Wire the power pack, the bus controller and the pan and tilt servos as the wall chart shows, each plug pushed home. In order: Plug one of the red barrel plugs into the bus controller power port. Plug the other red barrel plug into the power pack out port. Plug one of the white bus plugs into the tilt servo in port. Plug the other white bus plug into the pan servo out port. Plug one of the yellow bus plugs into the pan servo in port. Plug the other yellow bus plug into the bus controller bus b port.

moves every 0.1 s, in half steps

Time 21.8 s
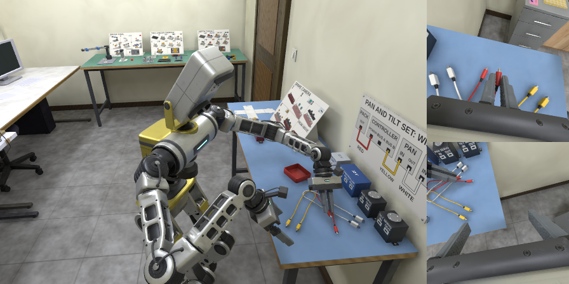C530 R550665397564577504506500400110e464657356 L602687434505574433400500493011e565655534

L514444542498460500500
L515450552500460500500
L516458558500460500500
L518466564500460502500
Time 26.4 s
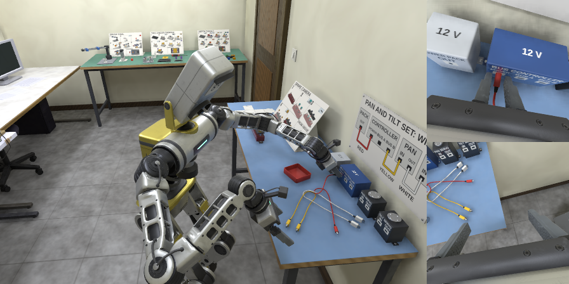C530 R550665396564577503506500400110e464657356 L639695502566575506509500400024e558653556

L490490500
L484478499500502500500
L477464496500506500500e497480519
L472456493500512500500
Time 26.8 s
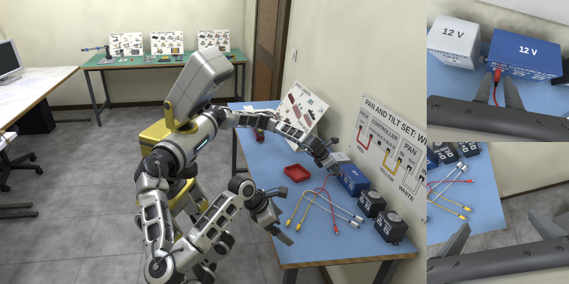C530 R550665397564577503506500400110e464657356 L635691501566575505507500400024e558651558

L474448488500520498500
L479442485500528498500
L482440481500534500500
L483440475500538500500
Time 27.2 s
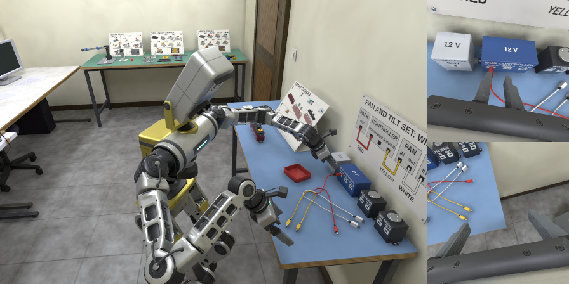C530 R550665397564577503506500400110e464657356 L631681499567574494491500400024e556646563

L480444467500538500500
L481448461500538500500
L479456453500538500500
L480462447500538500500
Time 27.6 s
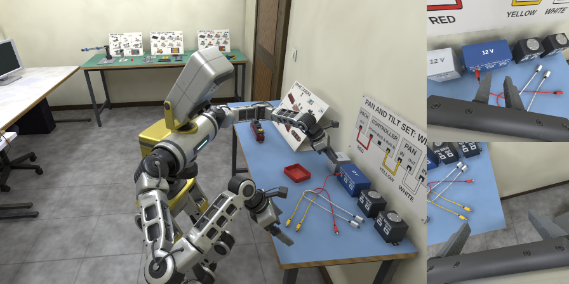C530 R550665397564577503506500400110e464657356 L626668490561575474460501408024e556643565

L479472439498538500500
L480480436498538500500
L482492434500538498500
L482500432500538498500
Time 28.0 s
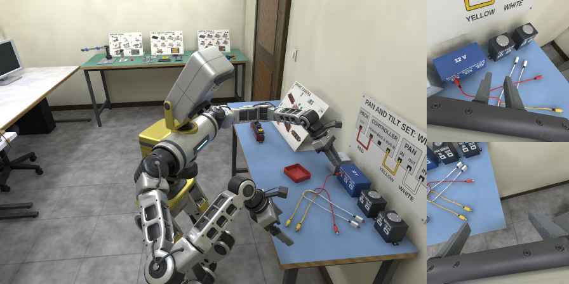C530 R550665397564577503506500400110e464657356 L622663477552574457436500423024e559643560

L482512432498538500500
L484518436498536500500
L485526438500536500500
L485530440500538500500e512510467
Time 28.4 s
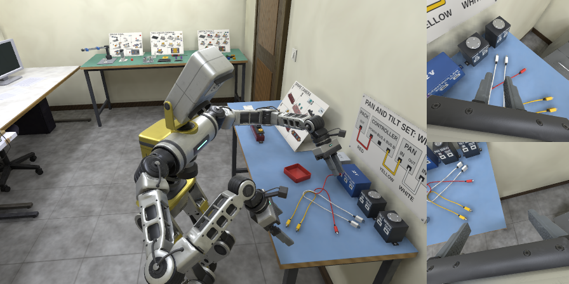C530 R550665397564577503506500400110e464657356 L618667463538574444418500443024e562646553

L486536444498538500500
L486538446498538498500
L487544450500538498500
L488546453500538500500
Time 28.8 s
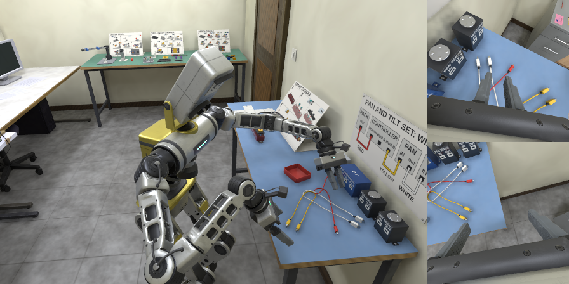C530 R550665397564577503506500400110e464657356 L616675451522573435405500468024e564649545

L488550457498538500500
L489552461498538500500
L488554466500536498500
L488554470500536498500
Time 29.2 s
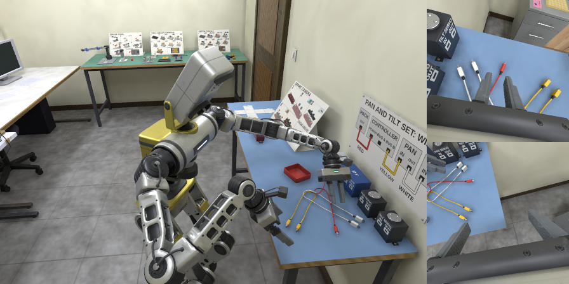C530 R550665397564577503506500400110e464657356 L613686442503573431400500496024e565654535

L492548477500530500500
L495534483500522500500
L496518491500512500500
hold
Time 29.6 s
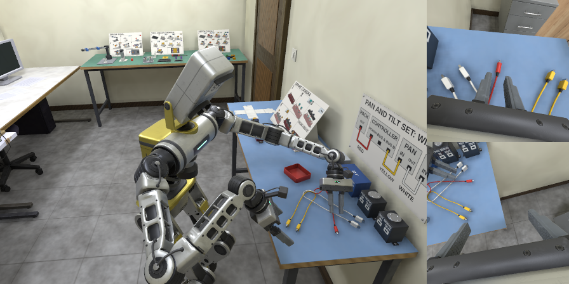C530 R550665396564577503506500400110e464657356 L612694438491572432401500513024e565657527

hold
L500500500
L500502498
L499510492
L497518482500502500500
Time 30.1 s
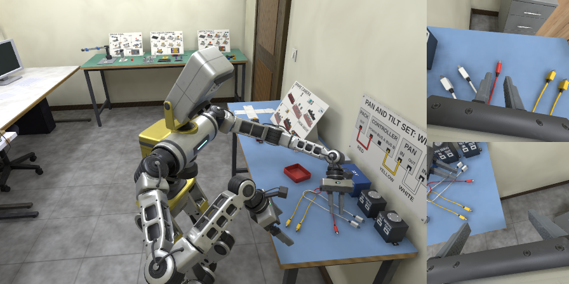C530 R550665397564577503506500400110e464657356 L612695438491573432401500513024e565657526

L495526472
L494532467
L494532469
L495528474
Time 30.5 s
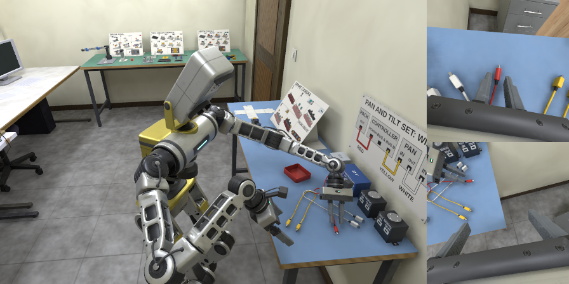C530 R550665396564577503506500400110e464657356 L610701432490573432401500514024e565659520

L497520482
L498514488
L499506494
hold
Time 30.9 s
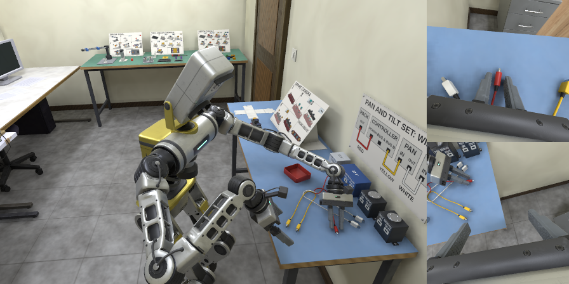C530 R550665397564577503506500400110e464657356 L610704429490573432401500514024e564660517

hold
L500500500500500500476
hold
hold
